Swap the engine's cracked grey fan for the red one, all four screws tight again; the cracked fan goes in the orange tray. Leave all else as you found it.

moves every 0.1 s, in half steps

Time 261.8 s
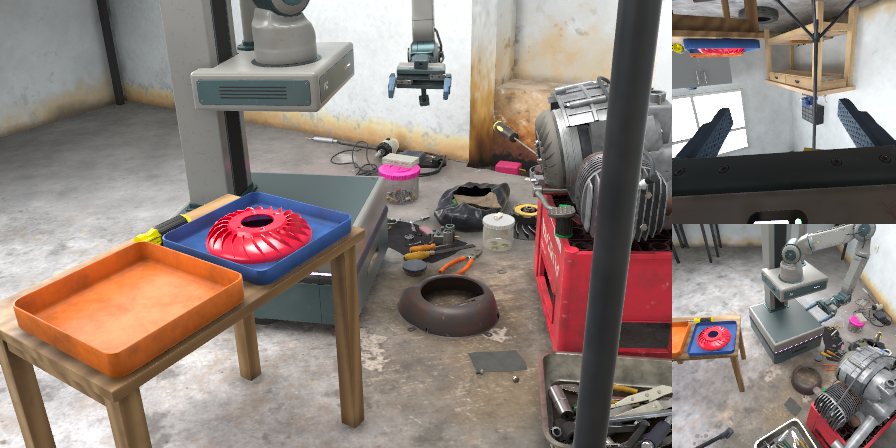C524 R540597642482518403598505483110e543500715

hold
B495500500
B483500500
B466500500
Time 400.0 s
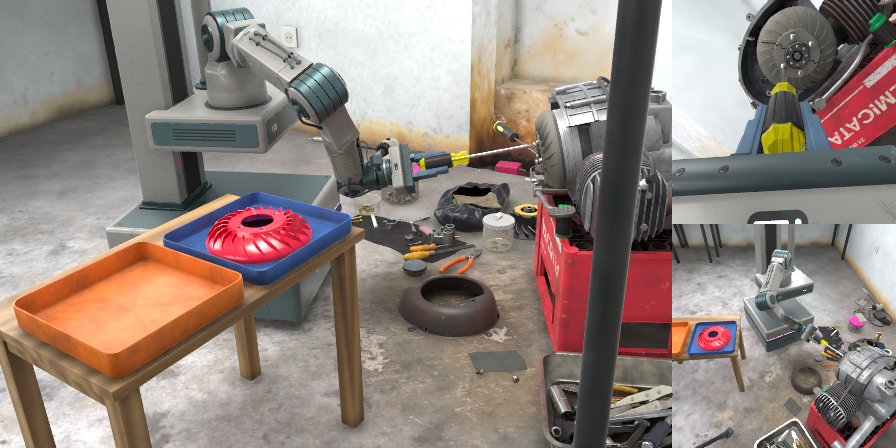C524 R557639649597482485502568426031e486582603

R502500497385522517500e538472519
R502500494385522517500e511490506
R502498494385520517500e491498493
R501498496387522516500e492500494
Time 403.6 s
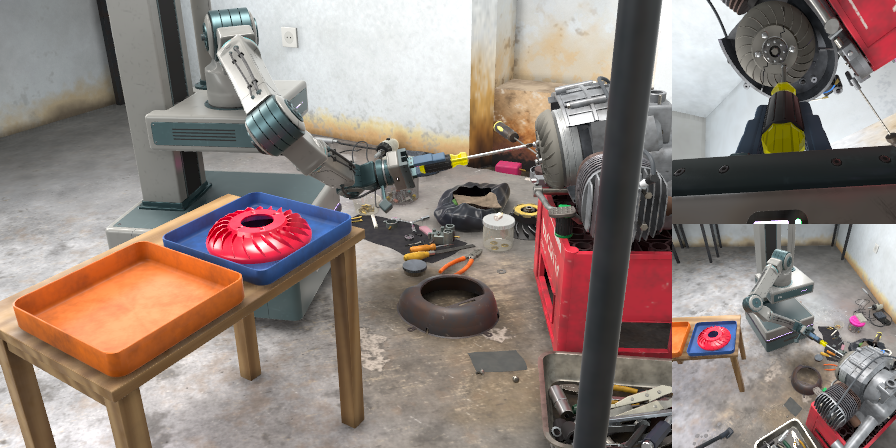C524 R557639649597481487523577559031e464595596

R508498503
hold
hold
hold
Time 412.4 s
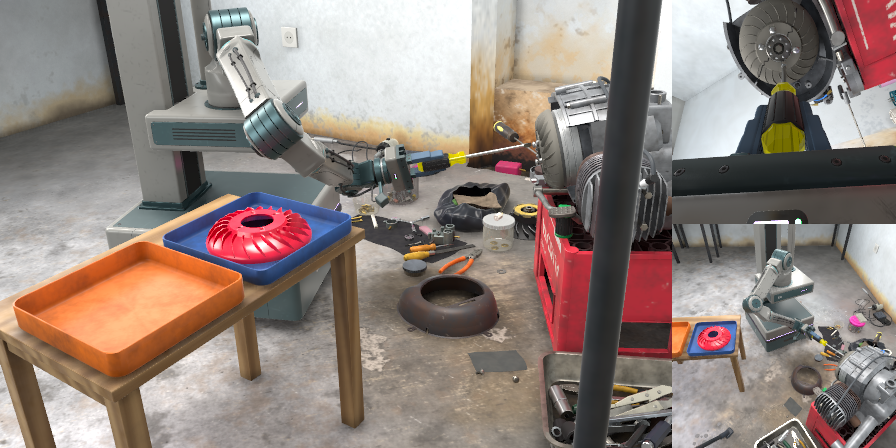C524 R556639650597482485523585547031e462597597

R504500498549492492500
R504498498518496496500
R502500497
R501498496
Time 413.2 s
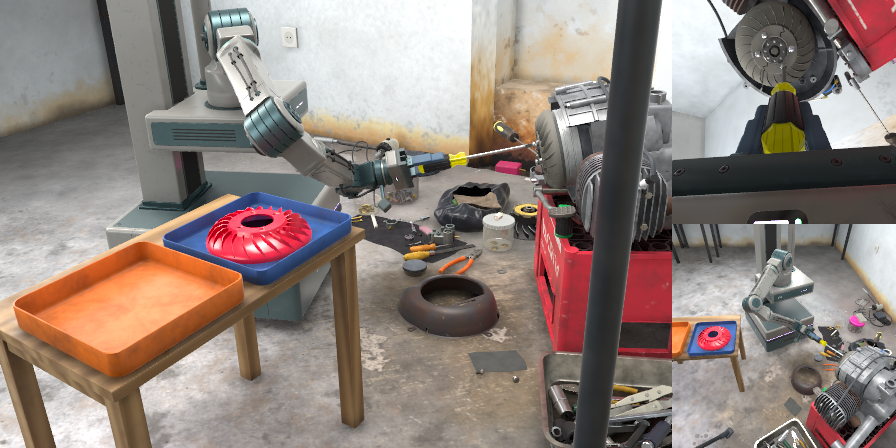C524 R556639649597482487523578559031e463596596

R502500494
R504500498
R508498503
hold
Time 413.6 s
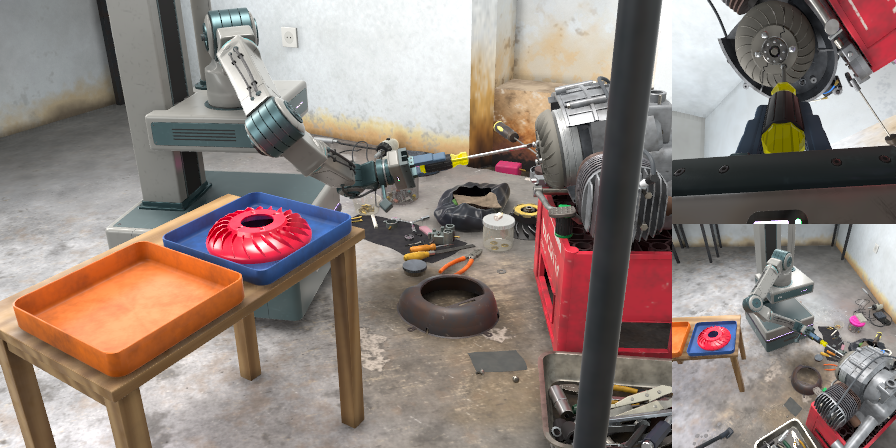C524 R557639649597482486523578559031e463596597

hold
hold
R504498501457510507500e528484504
R503500502415518512500
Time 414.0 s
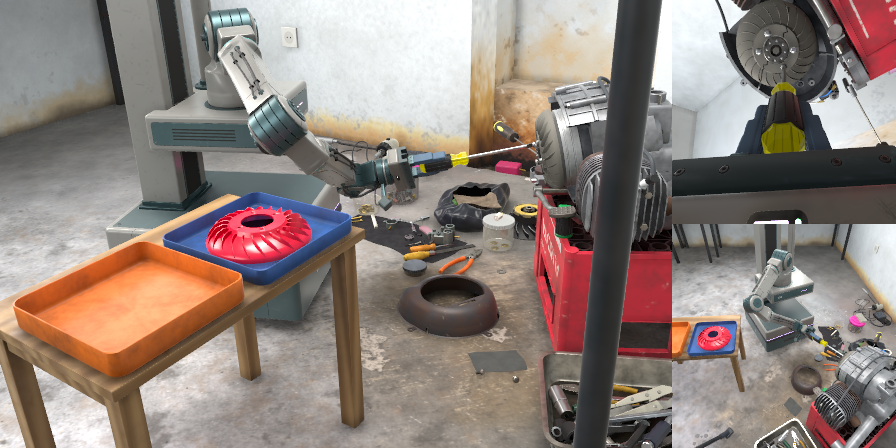C524 R557639650597482486523587543031e465595597

R503500502389522515500
R503502500388522517500
R503502500388522517500
R504502498388522517500
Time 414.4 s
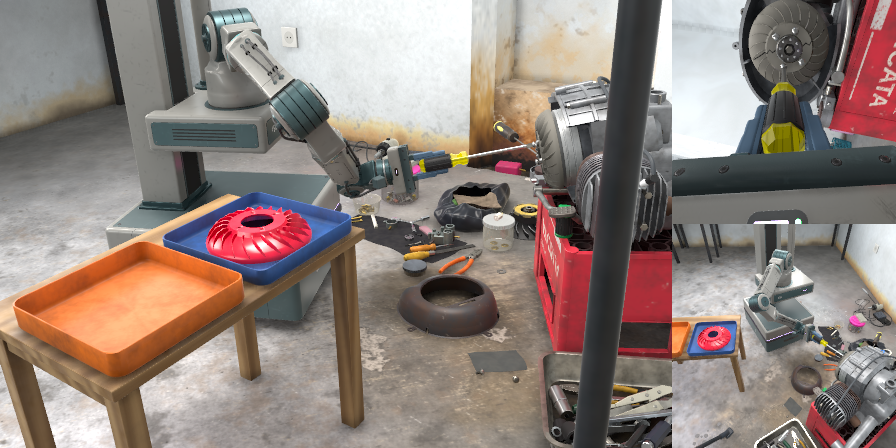C524 R557639650597481485513594467031e476588599

R502502497385522517500
R502500497387522518500
R502500497387522518500
R502500497387522518500e538472519
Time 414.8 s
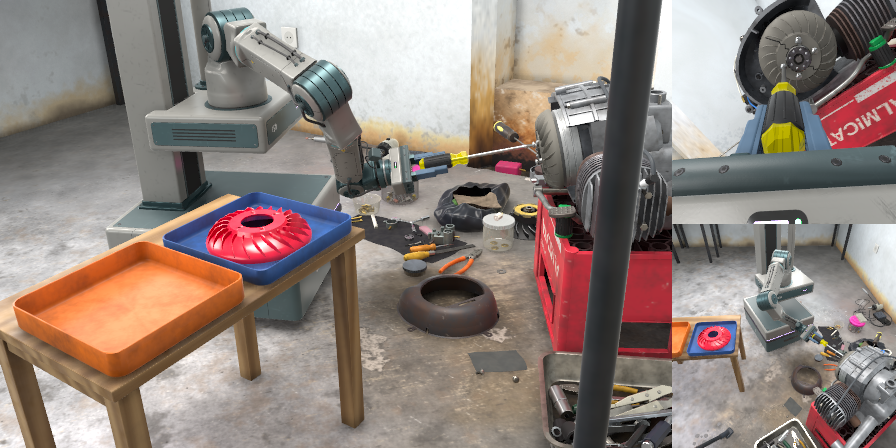C524 R557639649597481485494543410031e488581604

R502500497385522517500e514486505
R502498494387520518500e500494500
R502498497388522517500e503492500
R502496497388522517500e504492501
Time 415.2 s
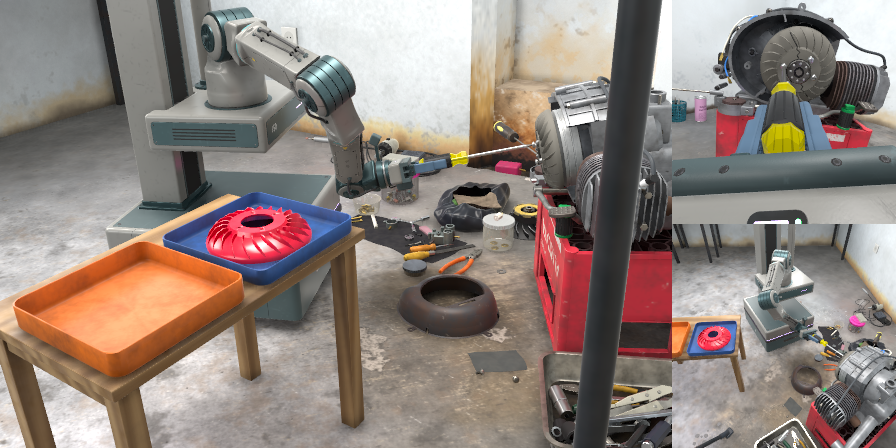C524 R557639649597481486480467408031e490579605

R502496497388522517500e498498499
R502496497394520516500e500496500
R501496498429514510500
R503498500
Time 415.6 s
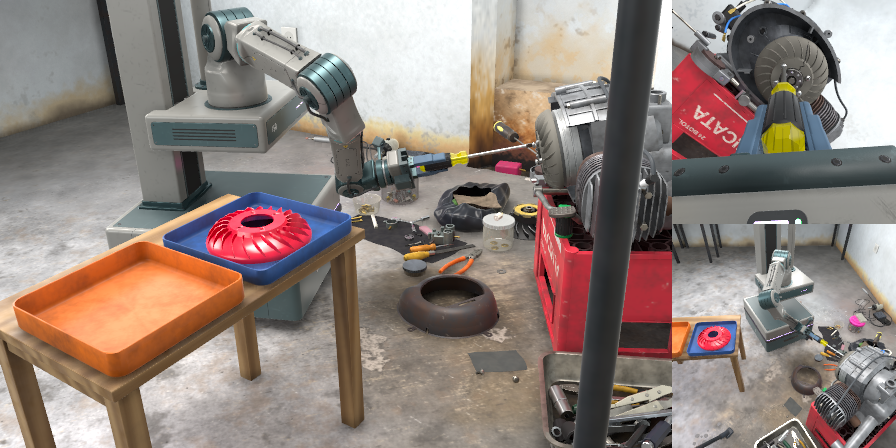C524 R557639648597482486477419446031e490578606

hold
hold
R493500499e485508491
R484502501508500499500e466518479
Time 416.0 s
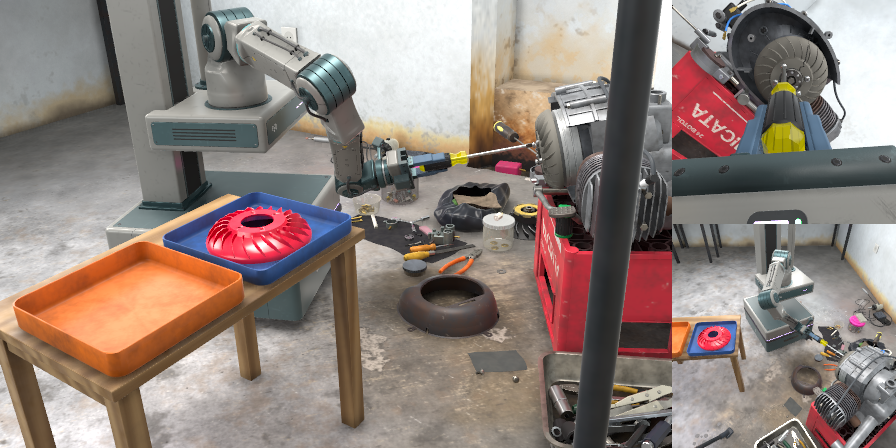C524 R556639648597482486477419446031e490578605

R484500498546492493500e439536468
R492500494588484487500e427536464
R495494484612478483500e423530465
R494492478618478482500e438514472
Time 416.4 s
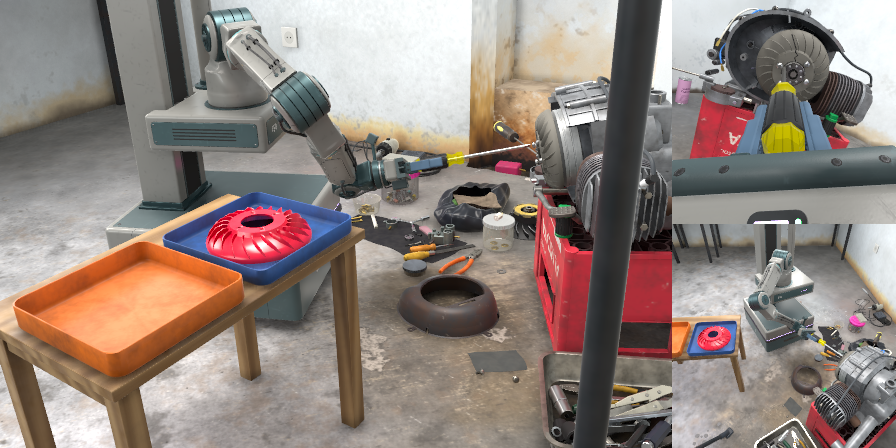C524 R554639646597482485480466408031e477584599

R492490471618478482500e440506473
R493486469618478482500e432504473
R491486465618478482500
R492486468616478481500
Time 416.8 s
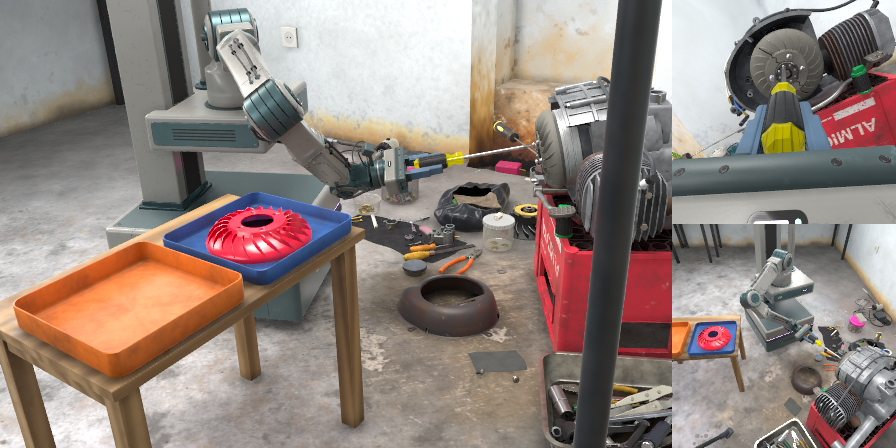C524 R553636640597482485495547412031e464586594

R492488474616476481500
R493488479618476482500
R495490486618478482500
R499492494611480485500
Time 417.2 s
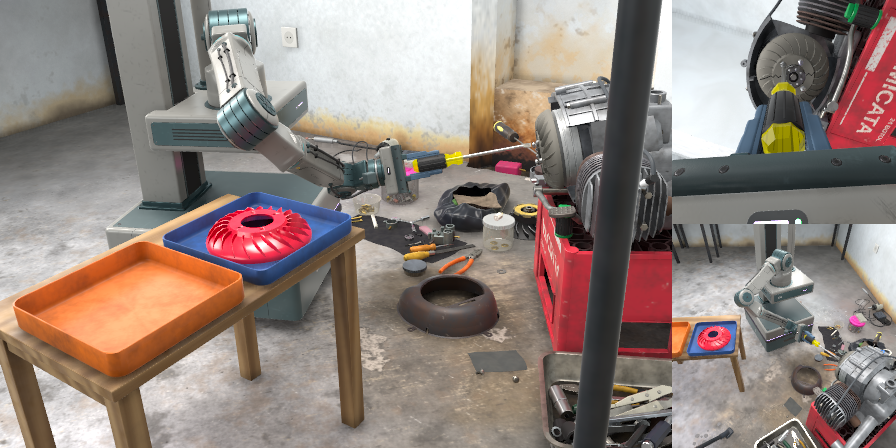C524 R552634636597482485513596474031e451589591

R506494499573486488500
R508494499531494493500
R508498499
R506500499500500500500
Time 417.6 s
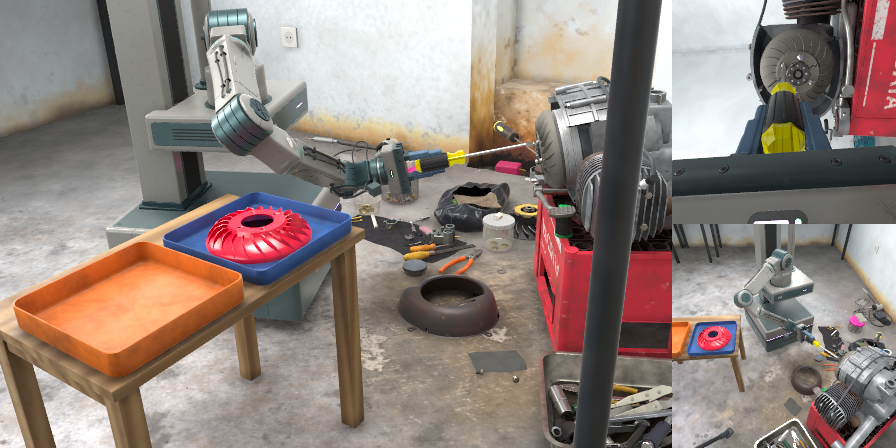C524 R553634636597482485518598497031e448592592

hold
R500498500
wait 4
R501500498e497502500
R504498498e496502499
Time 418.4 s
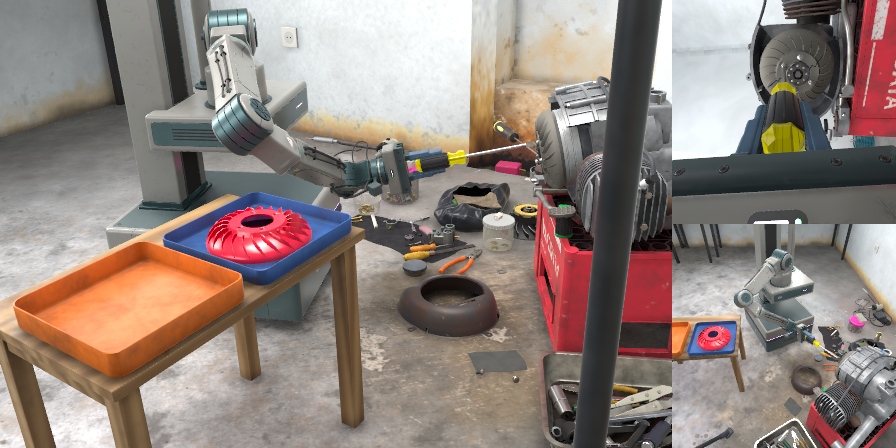C524 R553633636597482485518598496031e448592592

R507498498500498500500
R508498499
R508498499
R500500500
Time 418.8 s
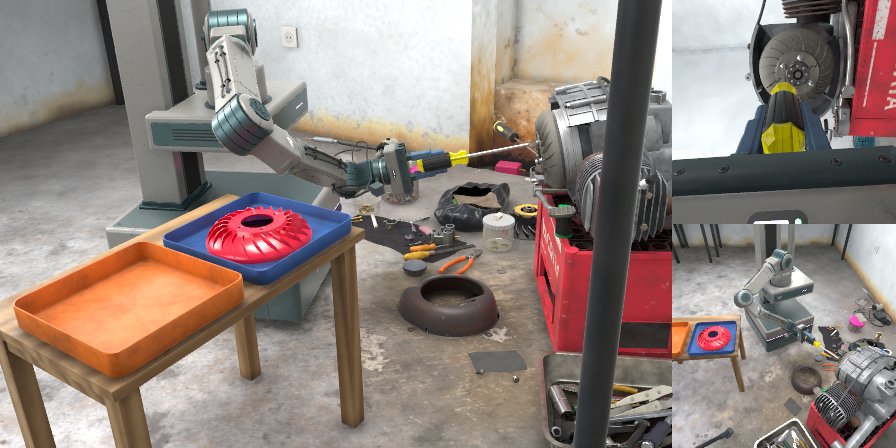C524 R554633636597482486518598497031e448592592

hold
hold
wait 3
R498496499543492493500
R497494498580486489500
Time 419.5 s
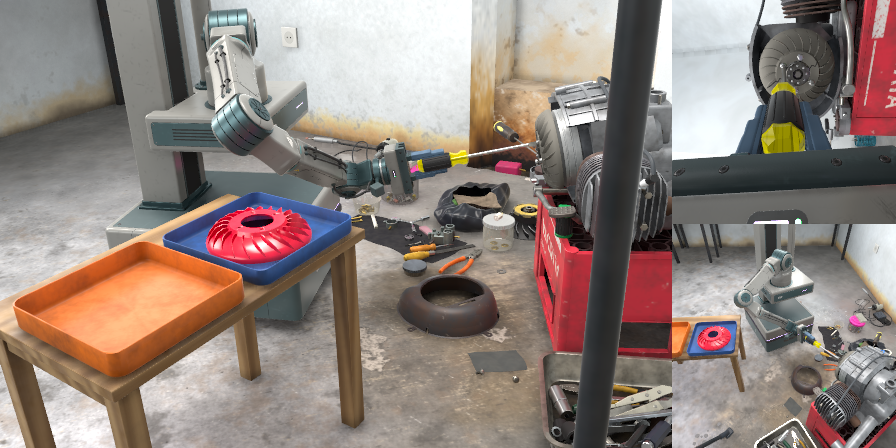C524 R554633636597482486519598506031e447593592

R500496497566488490500
R504498498526496495500
hold
R503498502500500500500
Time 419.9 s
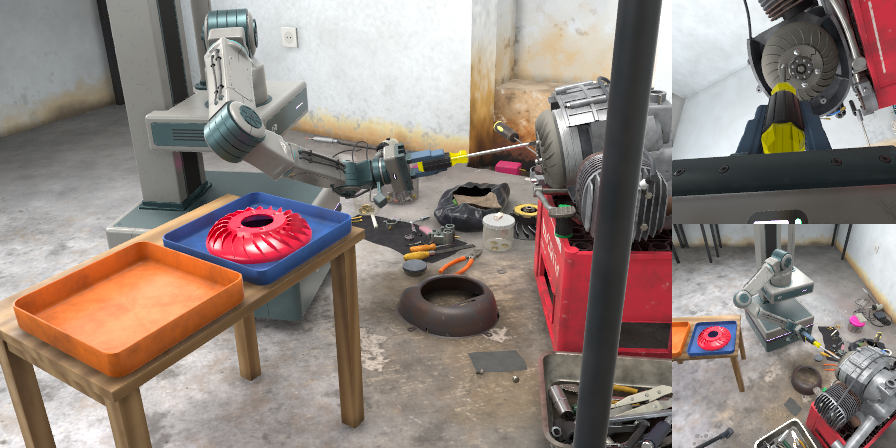C524 R554633635597481486523591535031e444596592

hold
R503498502
R503498502
R504498505
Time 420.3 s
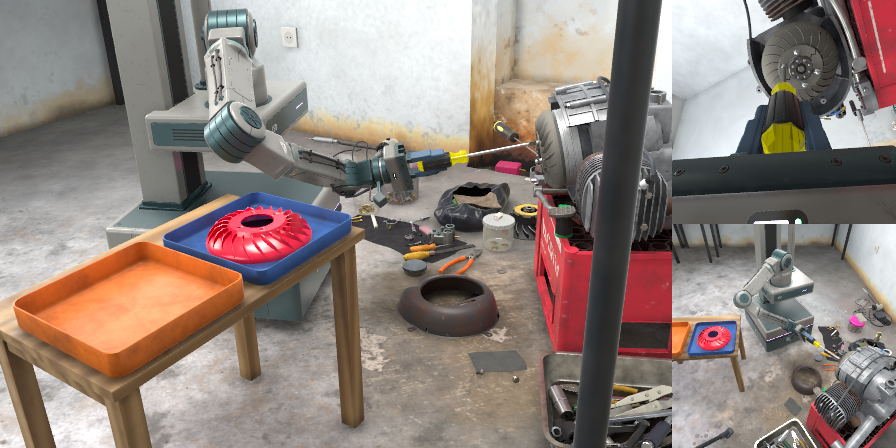C524 R554633636597482485523591536031e444596592

hold
R504498505
R502500504
R501500506e517488498
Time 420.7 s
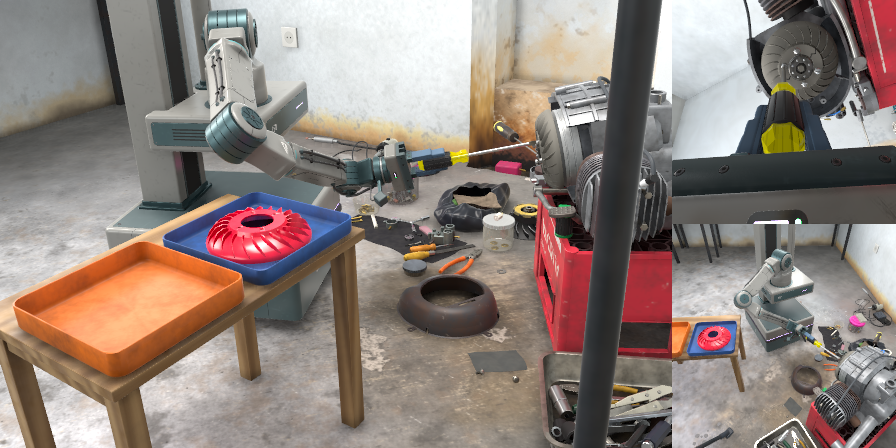C524 R555633636597482484523591535031e444596593

R504500501e525476494
R506498495e525472494
R505498494e514480495
hold
